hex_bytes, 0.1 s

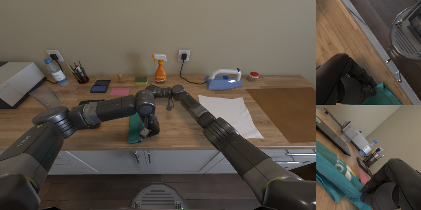R -84 530 535, -57 77 29, -79 -61 7, 0, tips 14 37 125, 18 51 126, 3 50 125, -12 47 122, -28 49 109. L -70 523 273, -57 82 0, -82 -57 -3, 0, tips 14 -38 126, 22 -51 126, 4 -51 125, -13 -47 121, -28 -49 109. Base. Head 0 48. Camera 1481, 0 74 67, 100 0 0

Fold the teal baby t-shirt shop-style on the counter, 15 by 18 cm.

7EA7A87DD800800800FFF8008008008008008008008008008008008008008008008087997F3800800800FFF800800800800800800800800800800800800800800800800800800800800
